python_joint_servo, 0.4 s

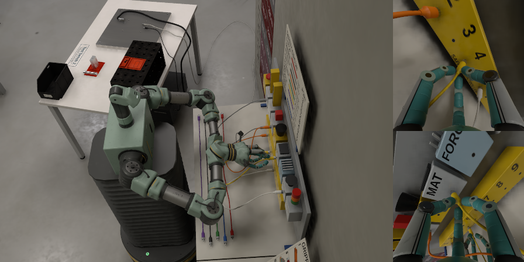R joints 71 28 -82 118 39 -110 -61, 626 -86 1027, 94 0 -33, -33 0 -94, 15, tips 0 -15 147, 14 8 146, -13 8 147. L joints 64 21 -101 101 18 -98 -47, 624 57 863, 95 -1 -32, 32 1 95, 15, tips 0 15 147, 13 -8 146, -14 -8 146. Torso joints 363. Base. Camera 447 -1100 2553, -7 62 -78, 99 -2 -11
right.servo_j([1.244, 0.490, -1.436, 2.064, 0.685, -1.918, -1.072])
right.gripper.move(0.015)
right.move_thumb(0.000, -0.015, 0.147)
right.move_index(0.014, 0.008, 0.146)
right.move_middle(-0.013, 0.008, 0.147)
left.servo_j([1.109, 0.372, -1.768, 1.762, 0.308, -1.703, -0.828])
left.gripper.move(0.015)
left.move_thumb(0.000, 0.015, 0.147)
left.move_index(0.013, -0.008, 0.146)
left.move_middle(-0.014, -0.008, 0.146)
torso.move(0.363)
base.move(0.000, 0.000, 0.000)

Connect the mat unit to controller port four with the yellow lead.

right.servo_j([1.245, 0.490, -1.436, 2.064, 0.686, -1.918, -1.072])
right.gripper.move(0.000)
right.move_thumb(0.000, -0.006, 0.144)
right.move_index(0.004, 0.003, 0.143)
right.move_middle(-0.003, 0.002, 0.143)
left.servo_j([1.109, 0.372, -1.768, 1.762, 0.309, -1.702, -0.828])
left.gripper.move(0.003)
left.move_thumb(0.000, 0.009, 0.145)
left.move_index(0.007, -0.004, 0.145)
left.move_middle(-0.008, -0.005, 0.144)
